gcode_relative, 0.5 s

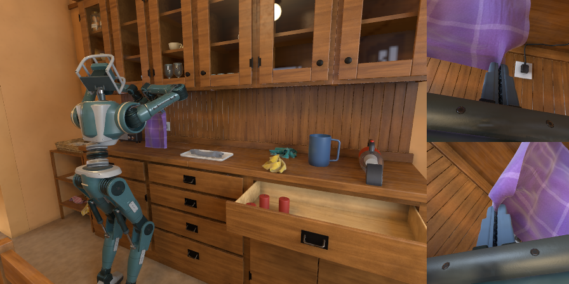R 442 -91 495, 62 -5 -78, -64 54 -55, 2. L 468 79 494, 63 -5 -78, 8 100 0, 2. Base. Camera -851 -1266 599, 85 50 -20, 50 -87 -3

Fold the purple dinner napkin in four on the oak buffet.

T1 G91 G1 X58.7 Y-4.6 Z-3.3 A-1.2 B-15.7 C0.1 S3.1
T2 G91 G1 X59.0 Y-4.9 Z-2.6 A-1.2 B-15.3 C0.1 S3.0
